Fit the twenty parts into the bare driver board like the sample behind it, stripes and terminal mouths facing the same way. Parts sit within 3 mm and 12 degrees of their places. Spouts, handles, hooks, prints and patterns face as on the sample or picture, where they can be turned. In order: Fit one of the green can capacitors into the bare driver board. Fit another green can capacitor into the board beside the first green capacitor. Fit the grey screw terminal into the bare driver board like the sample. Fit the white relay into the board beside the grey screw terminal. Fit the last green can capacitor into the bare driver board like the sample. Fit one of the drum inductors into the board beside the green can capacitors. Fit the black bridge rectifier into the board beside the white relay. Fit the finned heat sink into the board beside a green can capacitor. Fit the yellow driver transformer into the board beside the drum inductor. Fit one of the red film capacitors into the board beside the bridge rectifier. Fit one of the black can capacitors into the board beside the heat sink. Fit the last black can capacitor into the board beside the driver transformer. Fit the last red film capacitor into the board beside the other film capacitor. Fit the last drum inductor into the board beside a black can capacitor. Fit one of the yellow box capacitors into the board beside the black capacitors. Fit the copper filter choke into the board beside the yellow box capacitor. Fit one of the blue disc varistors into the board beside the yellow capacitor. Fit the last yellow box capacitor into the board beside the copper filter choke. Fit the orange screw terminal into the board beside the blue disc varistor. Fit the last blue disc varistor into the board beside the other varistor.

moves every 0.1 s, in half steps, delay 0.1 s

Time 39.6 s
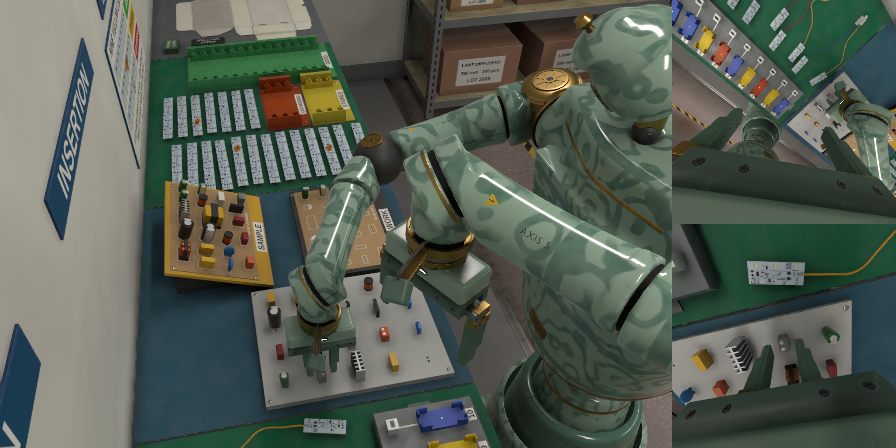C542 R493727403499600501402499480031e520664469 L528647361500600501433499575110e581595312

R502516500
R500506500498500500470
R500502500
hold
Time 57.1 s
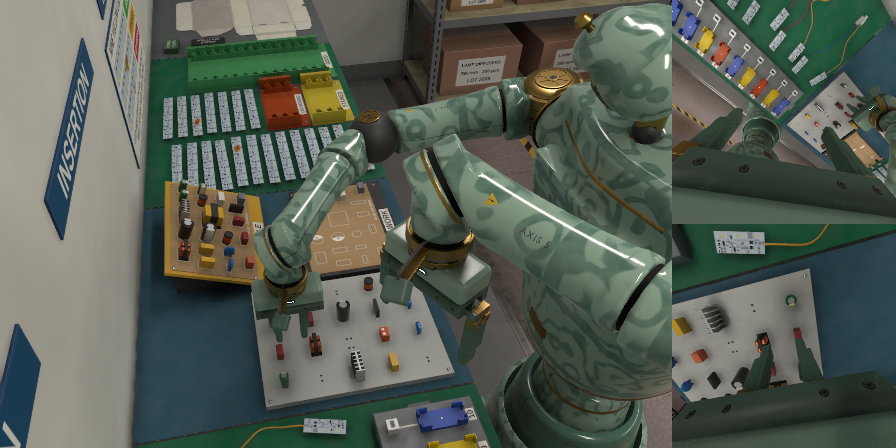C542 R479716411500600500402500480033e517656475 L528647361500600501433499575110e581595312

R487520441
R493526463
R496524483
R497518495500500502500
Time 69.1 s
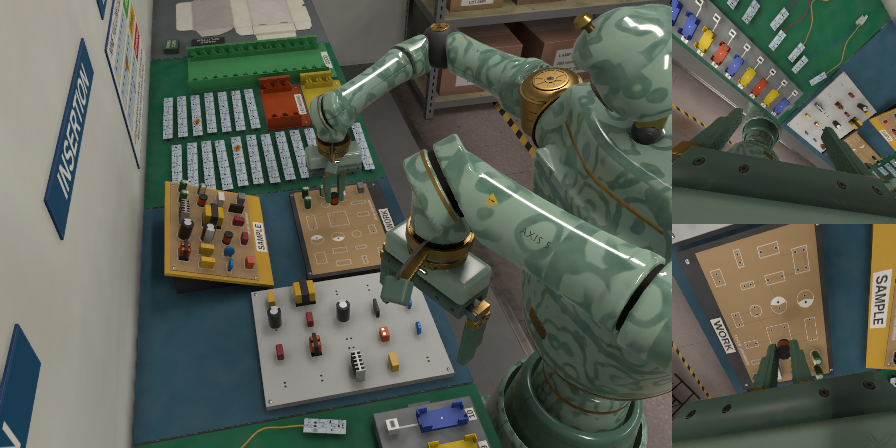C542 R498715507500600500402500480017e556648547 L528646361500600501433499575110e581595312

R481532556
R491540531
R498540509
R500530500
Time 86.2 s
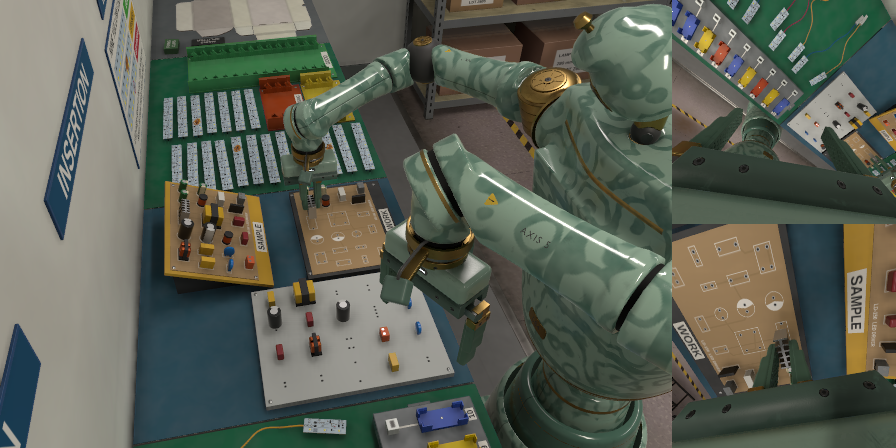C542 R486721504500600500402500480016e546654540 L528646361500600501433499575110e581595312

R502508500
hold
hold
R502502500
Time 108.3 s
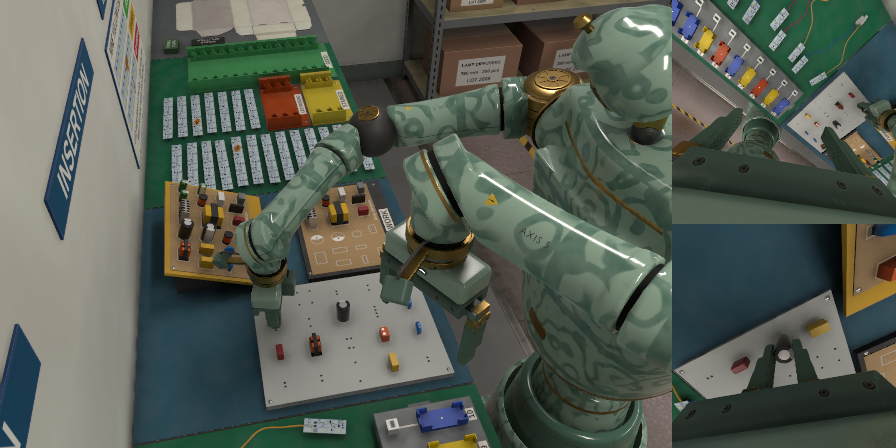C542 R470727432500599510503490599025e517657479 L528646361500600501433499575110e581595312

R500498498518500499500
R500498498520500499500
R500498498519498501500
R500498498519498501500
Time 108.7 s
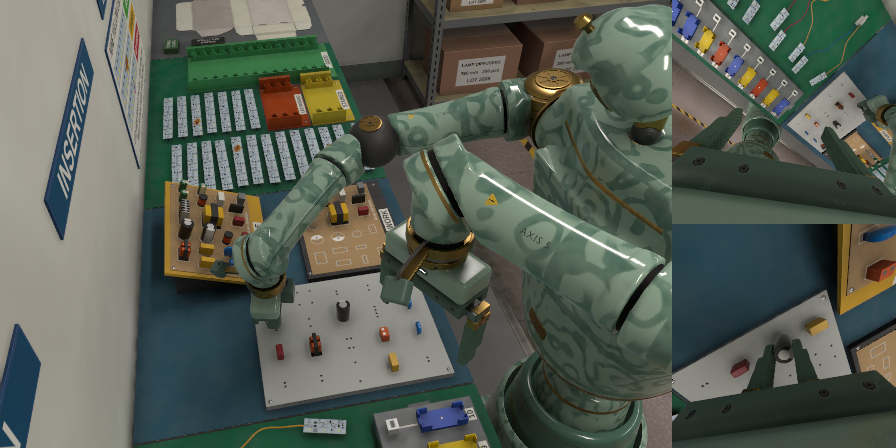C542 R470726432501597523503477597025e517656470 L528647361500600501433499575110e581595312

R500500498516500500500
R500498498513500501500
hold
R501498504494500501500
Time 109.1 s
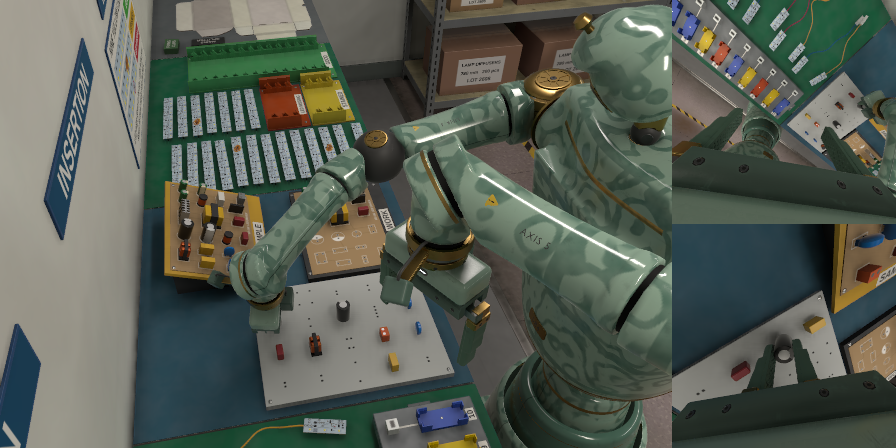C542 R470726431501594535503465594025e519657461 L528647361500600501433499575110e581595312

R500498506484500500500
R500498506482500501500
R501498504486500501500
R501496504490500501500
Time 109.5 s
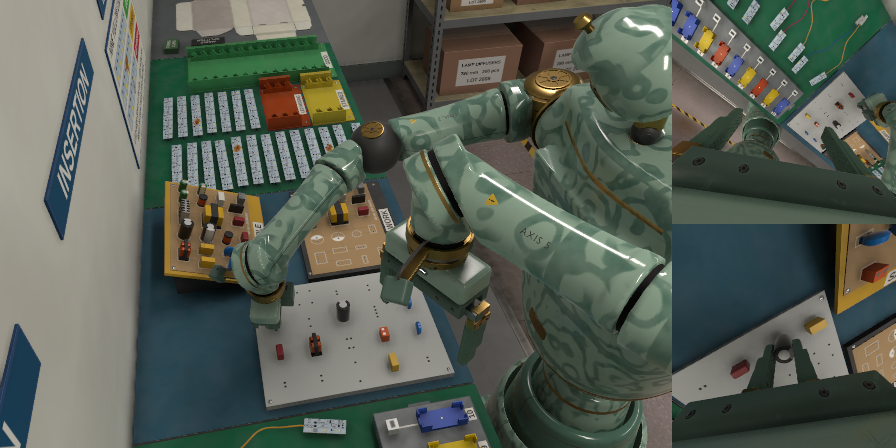C542 R470726431500597526503474597025e518656469 L528646361500600501433499575110e581595312

R501496504490500501500
R501498504488500501500
R501498504488500501500
R501498504489500499500
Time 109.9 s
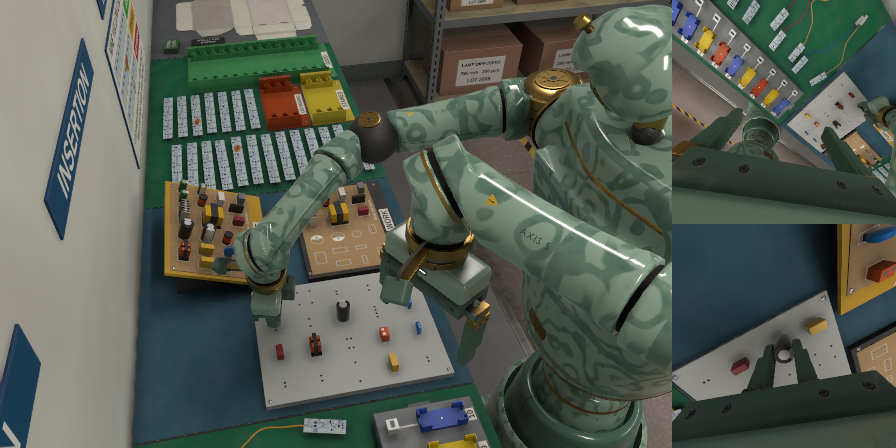C542 R470726432500599517503483598025e517656475 L528647361500600501433499575110e581595312

R501498504489500499500
R500498502488500501500
R500498502488500501500e500494525
R500498502488500501500
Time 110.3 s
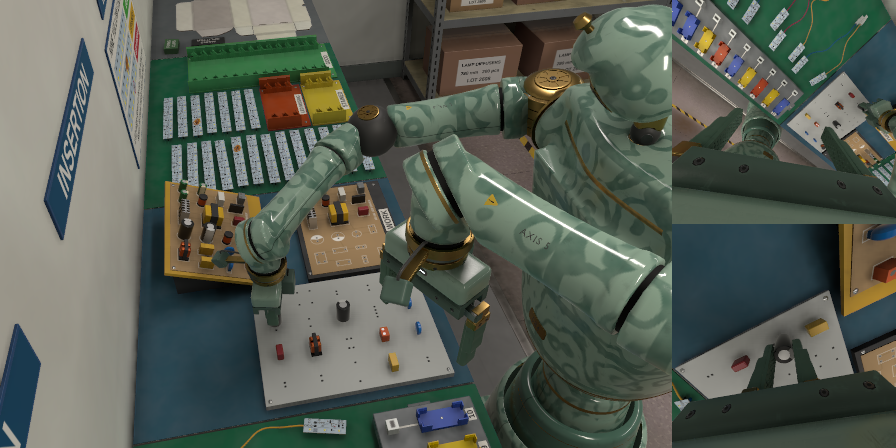C542 R470726433500600508503492600025e517657481 L528647361500600501433499575110e581595312

R501498504488500501500
R503498503487500499500
R501498504489500499500
R500496500
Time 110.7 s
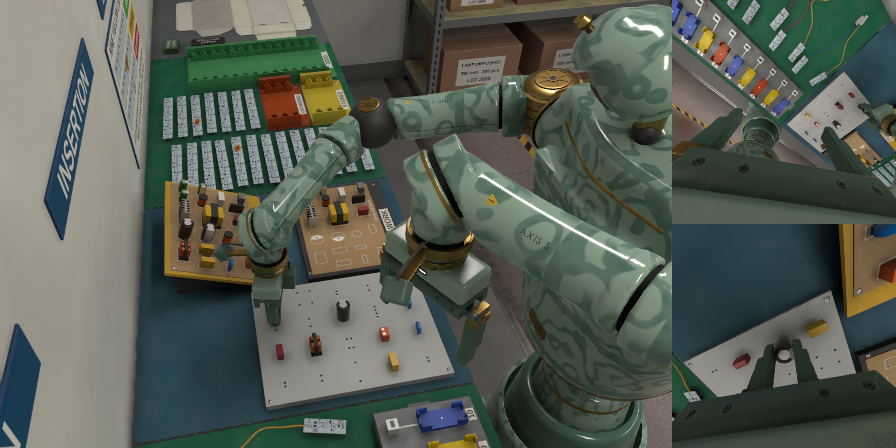C542 R470725433499600499503501600025e517656487 L528647361500600501433499575110e581595312

R501494498502500501500
R501492498506500500500
R502494500506500500500
R500496502
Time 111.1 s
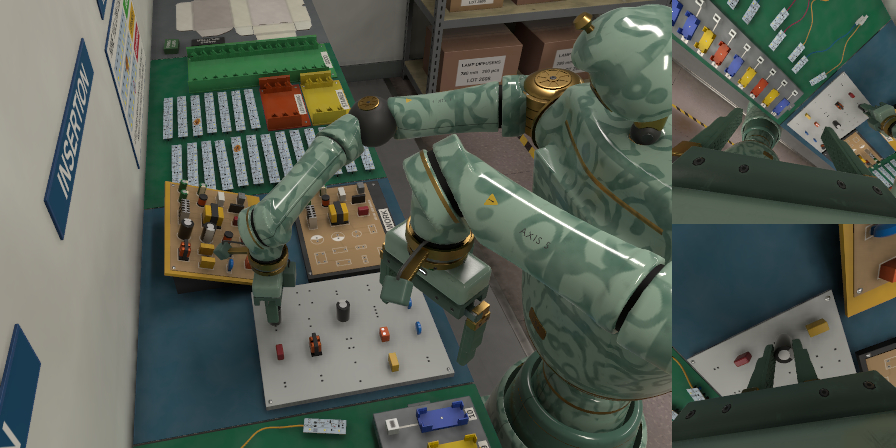C542 R470724433499600499503501600025e517656487 L528647361500600501433499575110e581595312

hold
hold
hold
R502490500
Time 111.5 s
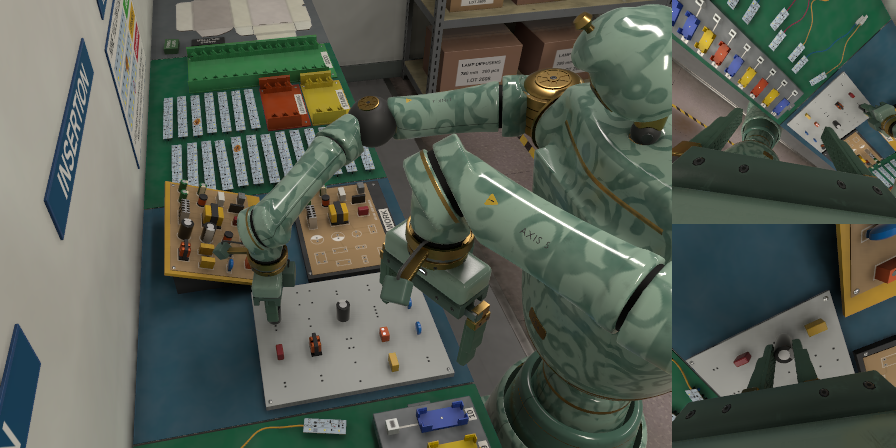C542 R470724433499600500503500600025e517655486 L528647361500600501433499575110e581595312

R502480500
R501462504
R503450512
R514450538500496498500
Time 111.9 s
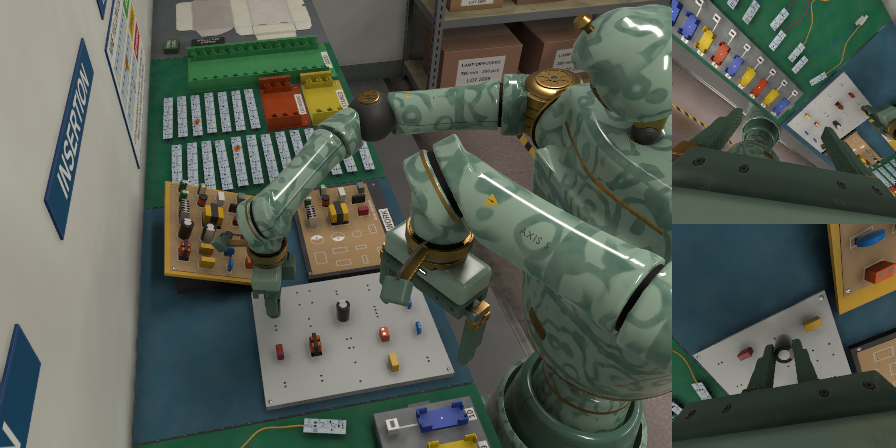C542 R470718434499600500503500600025e517653487 L528647361500600501433499575110e581595312

R523458566500492498500
R528476586500490498500
R532492595502490500500
R533500597502488500500
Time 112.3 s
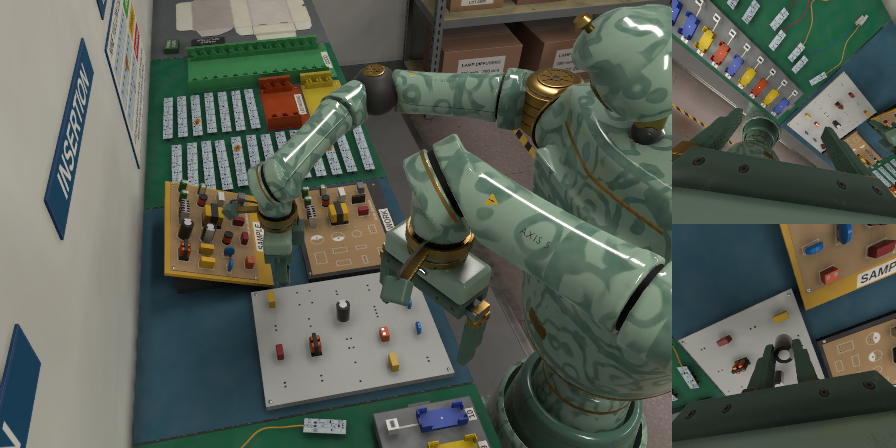C542 R475711448499600500497500600025e519648502 L528646361500600501433499575110e581595312

R533500597501488498500
R533500599500488498500
R533500599500488498500
R533502597500488500500
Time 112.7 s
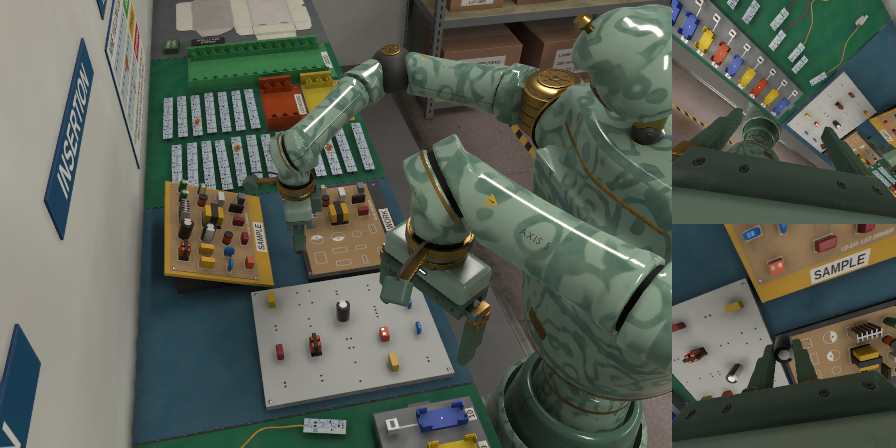C542 R482711469499600500488500599025e528648521 L528647361500600501433499575110e581595312

R531508591502490500500
R525522576501492498500
R519536557
R510544532500498500500
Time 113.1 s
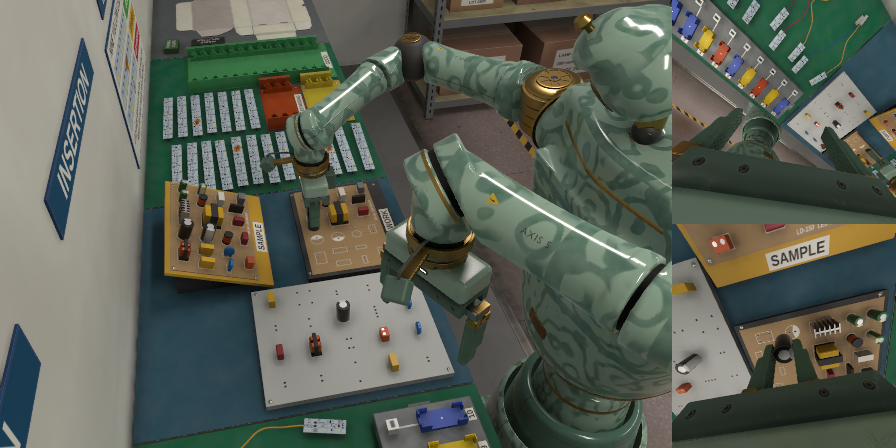C542 R488715487500600500481500598025e539649535 L528646361500600501433499575110e581595312

R505540511
R502530501
R501518498
R500508500
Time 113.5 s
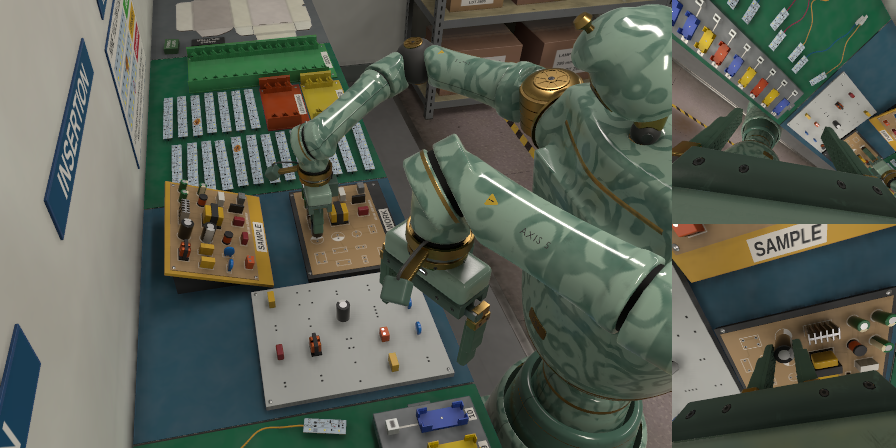C542 R489723490500600500480500598025e542652537 L528647361500600501433499575110e581595312

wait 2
R502498500
hold
R502502500
R501506498
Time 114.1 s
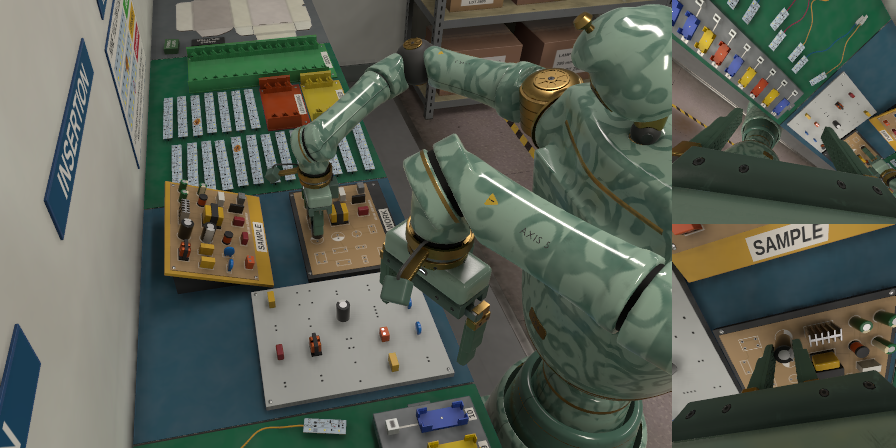C542 R489723490499600500480500598025e542652537 L528646361500600501433499575110e581595312

R501508498
R500508500
R500512500
R502514500
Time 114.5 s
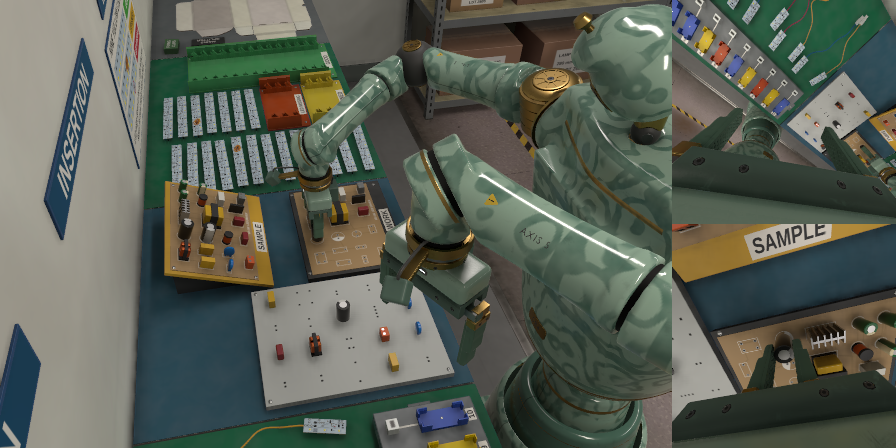C542 R489725490499600500480500598025e541653536 L528647361500600501433499575110e581595312

R502506500
R502500500
R502498500
hold
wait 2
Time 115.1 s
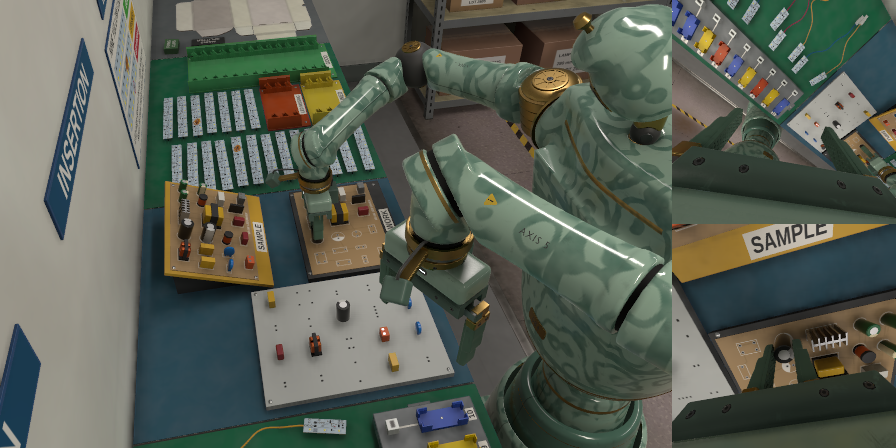C542 R489726490499600500480500598025e541654536 L528647361500600501433499575110e581595312

R502500500500500500510
R502500500500500500508
R502498500
hold
hold
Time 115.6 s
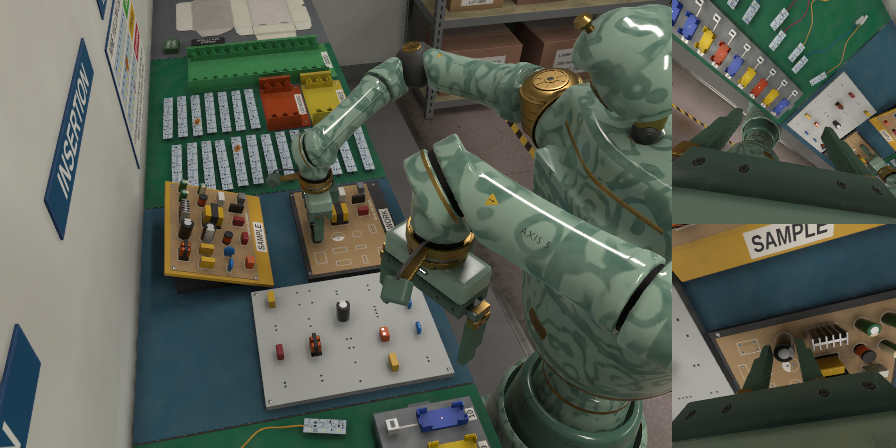C542 R489726490499600500480500598033e541654536 L528646361500600501433499575110e581595312

R500492500
R502482500
R504468493500502500500
R505458480500506500500
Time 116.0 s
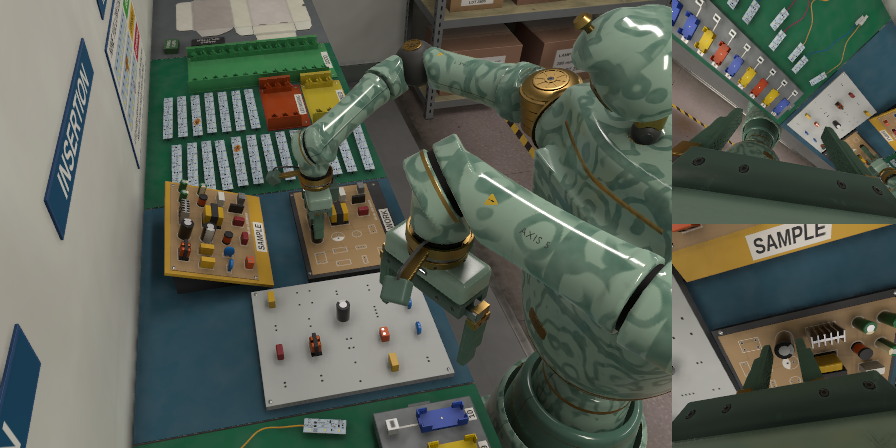C542 R489724490499600500481500598033e541653536 L528647361500600501433499575110e581595312

R511462454500516500500
R519472429500524500510
R524486416500530500500e464490464
R525496409500534498500
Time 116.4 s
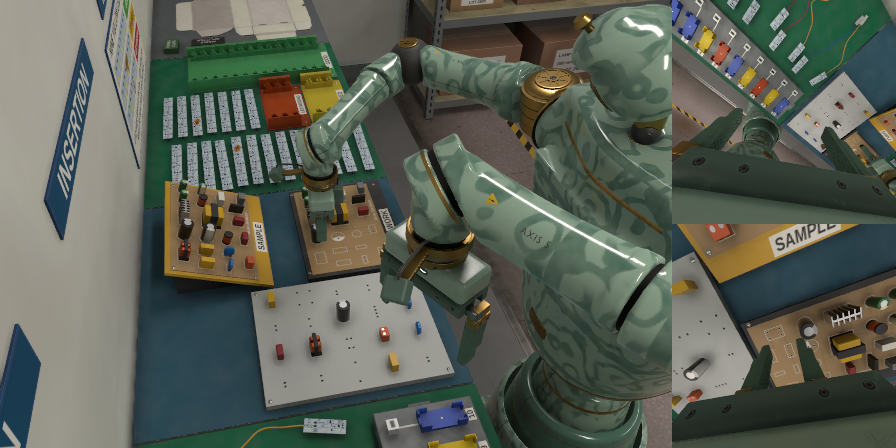C542 R492717478499600500494500600043e538650534 L528647361500600501433499575110e581595312

R524498407500536498500
R526498407500538500500
R525498409500538500500
R525500411500536500500
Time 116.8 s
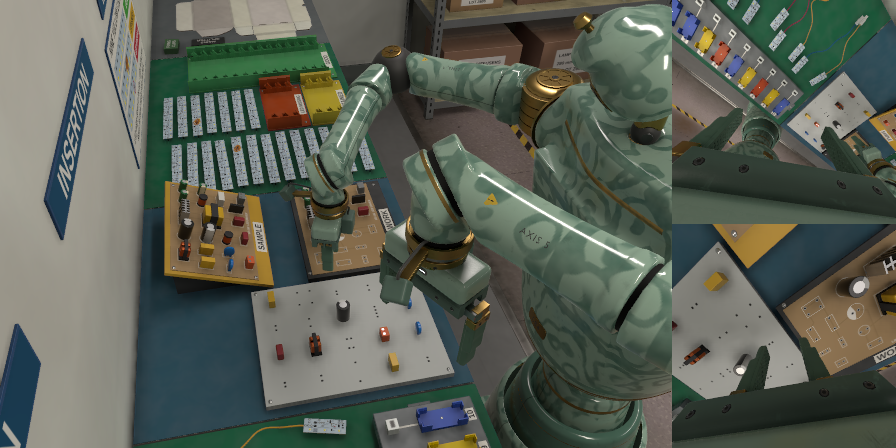C542 R497717458499600501522499598043e529649523 L528647361500600501433499575110e581595312

R521502420498536500500
R518504432498536500500
R515510445500530500500
R513514460500524500500
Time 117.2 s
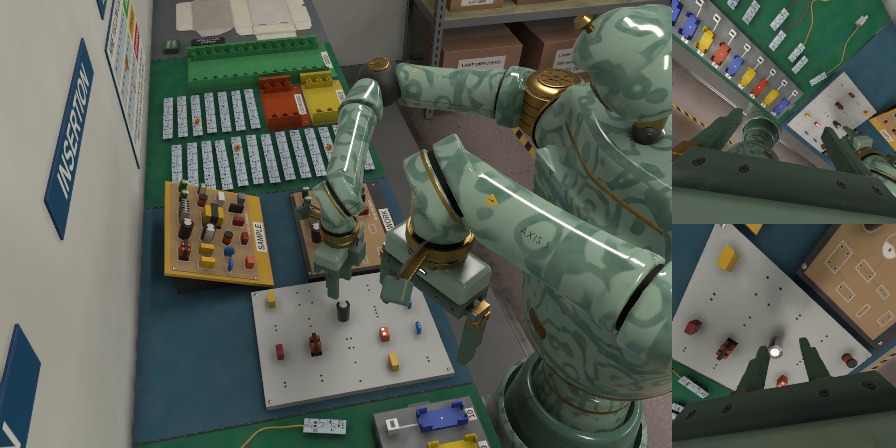C542 R501718441499600501547500588043e522649509 L528646361500600501433499575110e581595312

R507514478498516500500
R504512491498508500500
hold
hold
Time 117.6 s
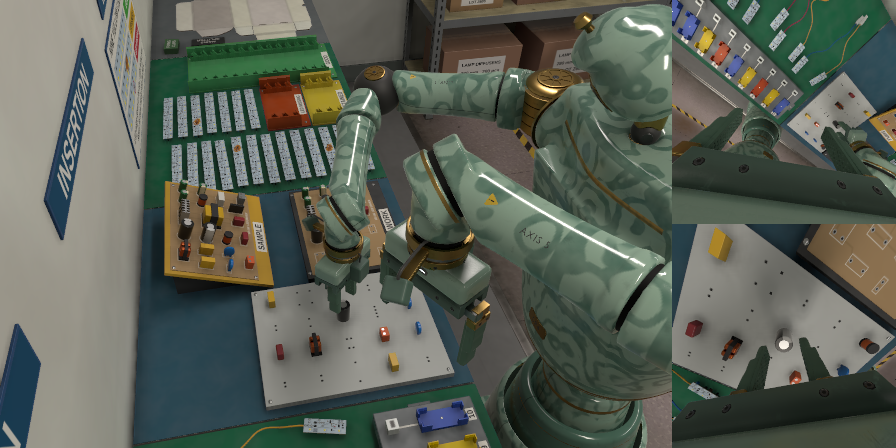C542 R502721436499600500556500583043e520650504 L528646361500600501433499575110e581595312

hold
R500510500
R500522500
R502528500
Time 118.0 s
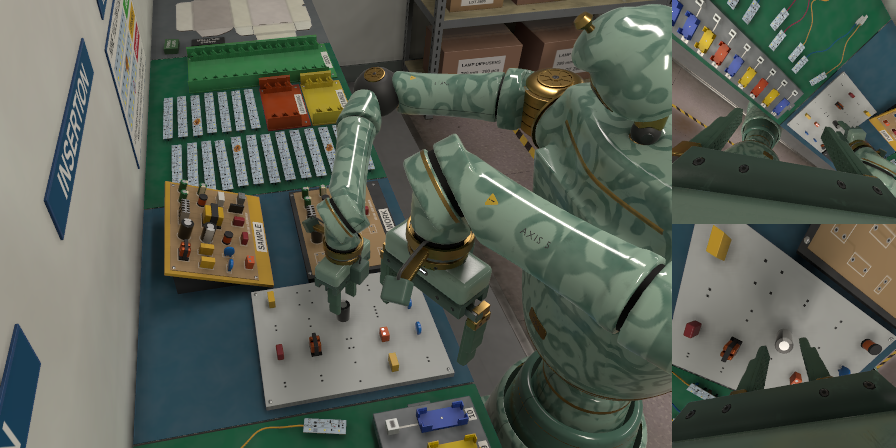C542 R502722436499600500555500583043e520650504 L528646361500600501433499575110e581595312

R502526501
R500516502
R500506500500500500460
R500500500500500500460
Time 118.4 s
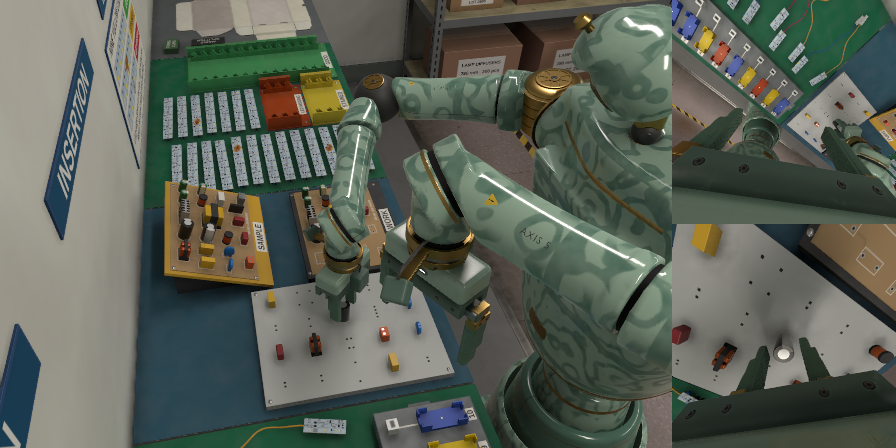C542 R502727437499600500555500583040e520654503 L528646361500600501433499575110e581595312

R502500500500500500475
hold
R502498500
R500494500
R500488500
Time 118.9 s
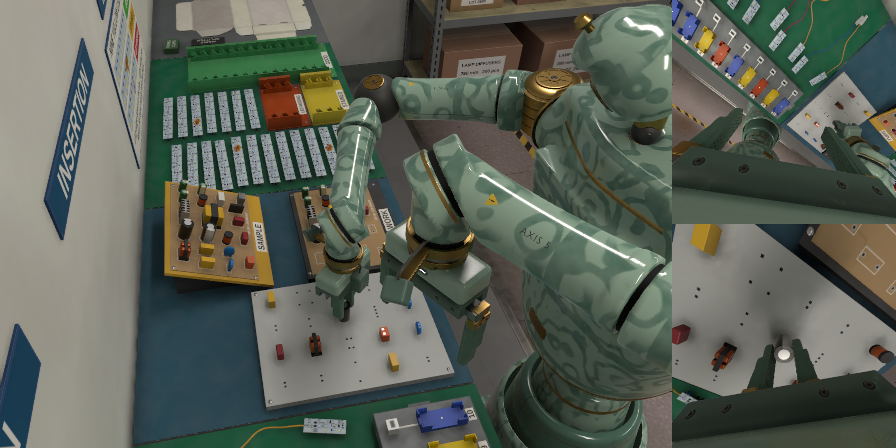C542 R502727436499600501555500583025e520654503 L528647361500600501433499575110e581595312

R500478500
R500468502
R501458504500498500500
R502454508500494500500
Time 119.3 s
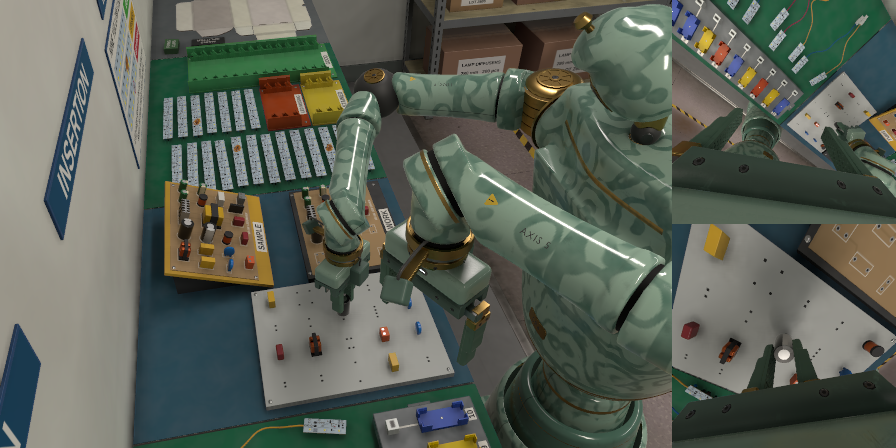C542 R502721437499600500555500583025e520651504 L528647361500600501433499575110e581595312

R501458518500480500500
R497466530500466500500
R497476538500448500500
R499484544500432500500
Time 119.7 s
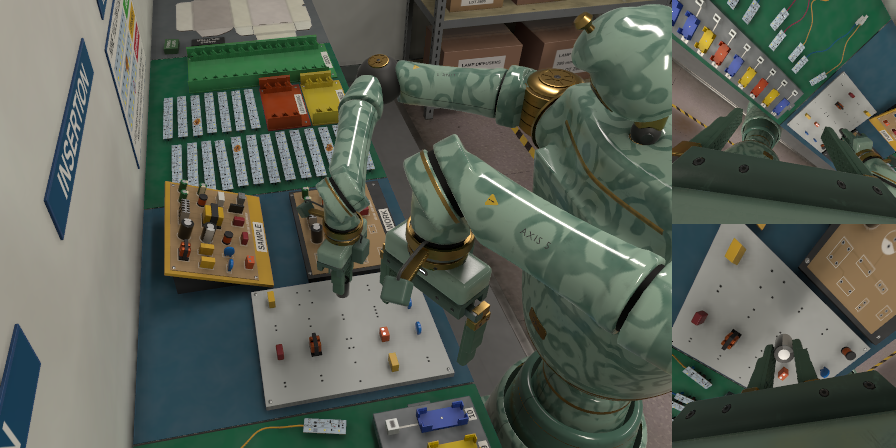C542 R502713441499600500538501593025e521646508 L528647361500600501433499575110e581595312

R499492546500422500500
R499496546500416500500
R498498548500410500500
R498500548500412500500
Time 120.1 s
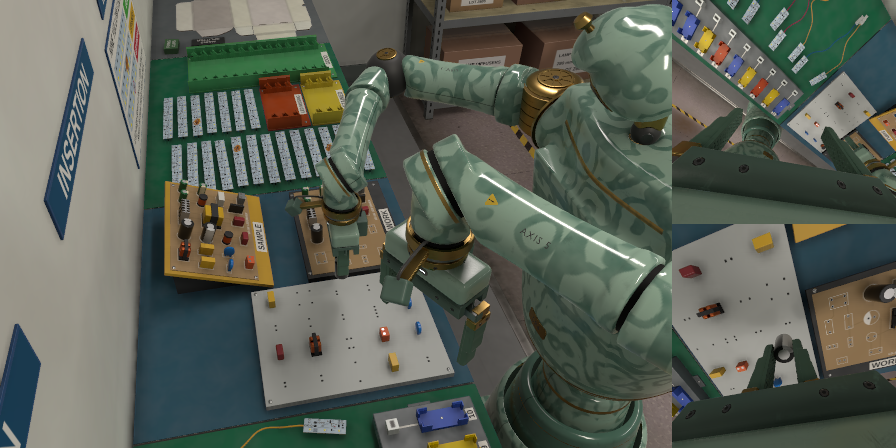C542 R502712451499600499478501598025e526648518 L528647361500600501433499575110e581595312

R500500548502412500500
R500500548500410500500
R498500548500410500500
R498500548500412502500
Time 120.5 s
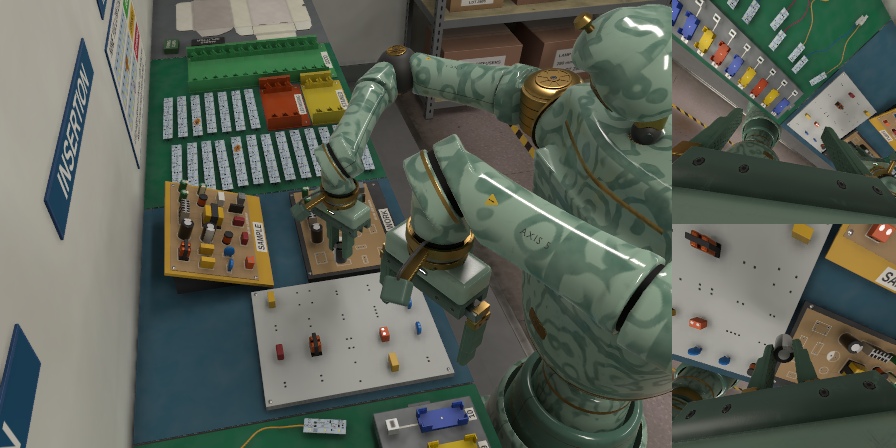C542 R501712462500600499422501563025e532651526 L528647361500600501433499575110e581595312

R499500546500412502500
R499498546500410500500
R498498548500410500500
R498500548500412502500
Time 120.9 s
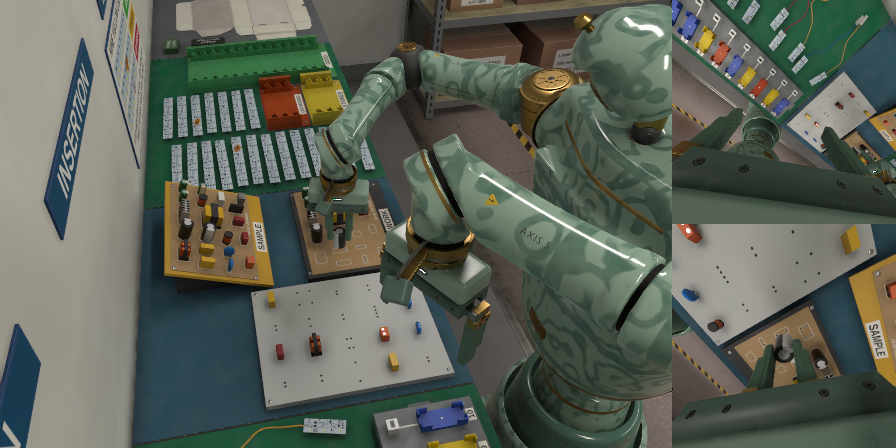C542 R501712472500600500400500500025e538653533 L528646361500600501433499575110e581595312

R499500546500414502500
R499500546500416502500
R498502548500426502500
R498506548500436500500
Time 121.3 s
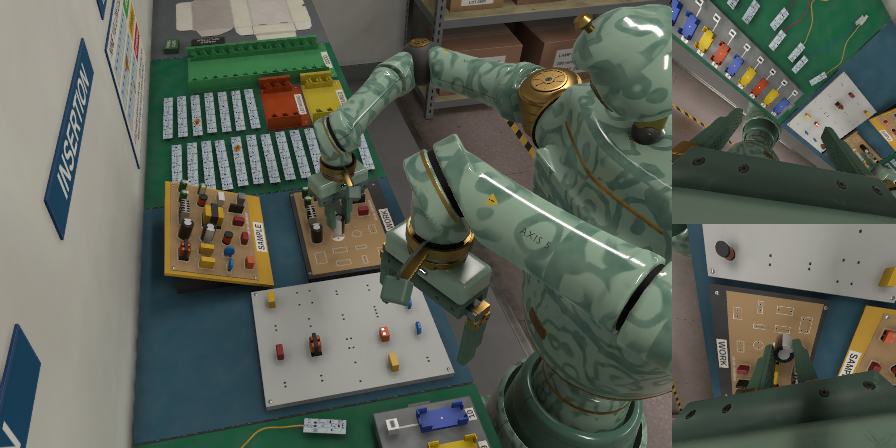C542 R501712483499600500419500441025e544653539 L528647361500600501433499575110e581595312

R499514544500452500500
R499522537500466502500
R500528525500480502500
R501532512500492500500
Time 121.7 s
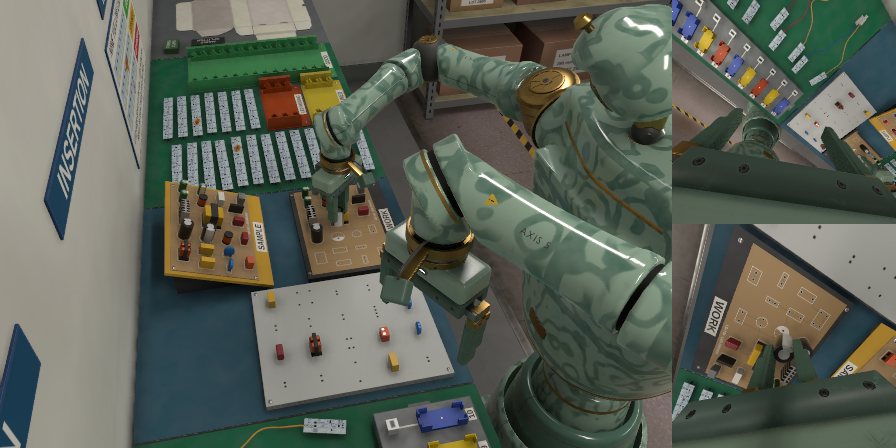C542 R500716492499600500443500418025e550654543 L528646361500600501433499575110e581595312

R501532504
R500528500
R500518500
R502510500
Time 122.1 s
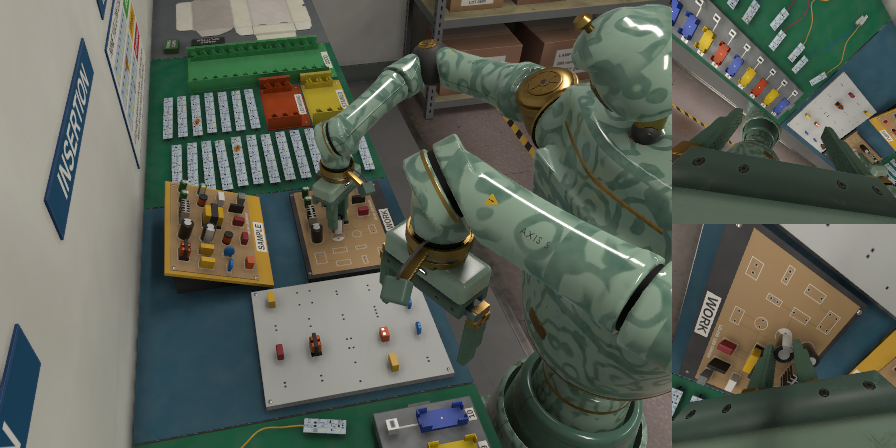C542 R500722493499600501444500417025e550656543 L528647361500600501433499575110e581595312

hold
hold
hold
R500502500
R500508500500498500500
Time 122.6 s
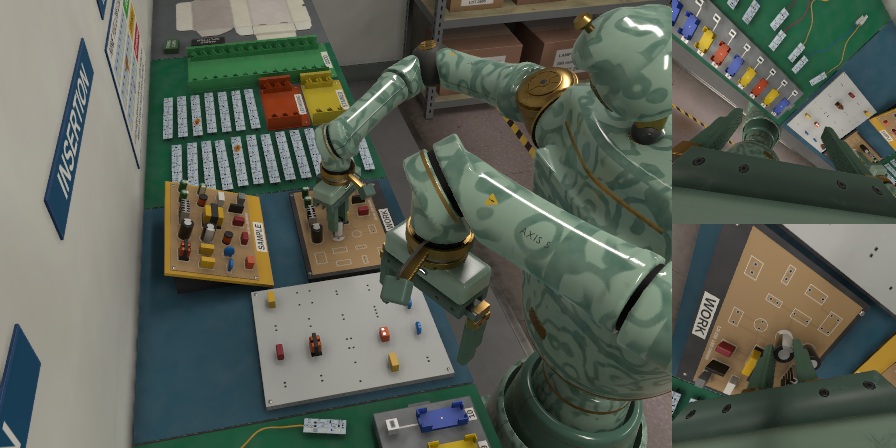C542 R500723493499600501444500417025e550656543 L528646361500600501433499575110e581595312

R502510500
R503508497
R503510497
R502514500
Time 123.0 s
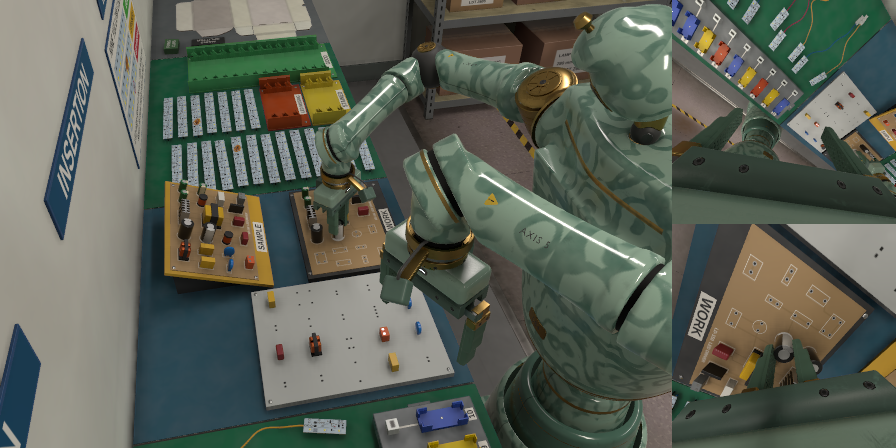C542 R500725492499600501445500416025e550657542 L528646361500600501433499575110e581595312

R500506500
hold
R500500500
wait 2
R502500500500500500510
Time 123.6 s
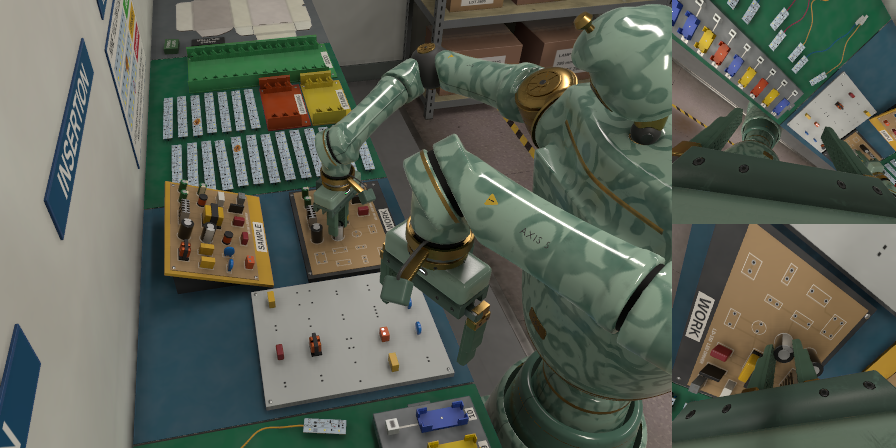C542 R500726492499600501445500416025e550658542 L528647361500600501433499575110e581595312

R502500500500500500508
hold
hold
R500494500
R500486500
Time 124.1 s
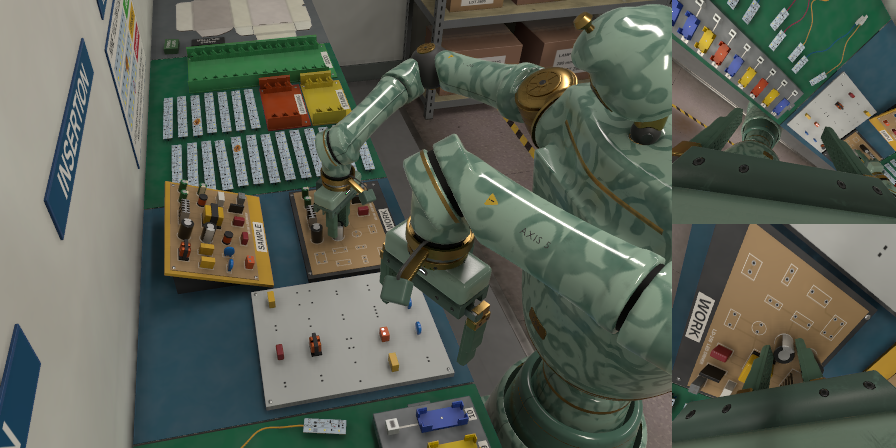C542 R500727492499600501445500416033e550658542 L528646361500600501433499575110e581595312

R499474496500502500500
R497458486
R489456464500506500500
R479468435500514500500
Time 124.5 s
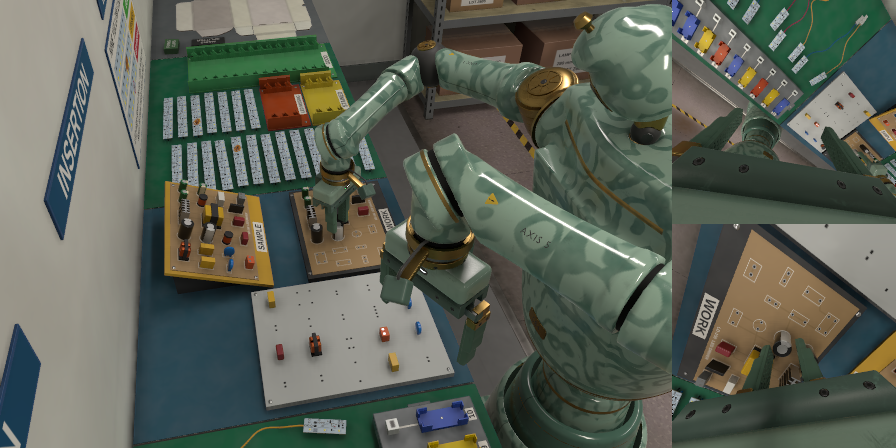C542 R500721491499600501444500417033e549656542 L528646361500600501433499575110e581595312

R470484415500520500496
R467494403500524500500
R467496401500528500500
R469498401500528500500
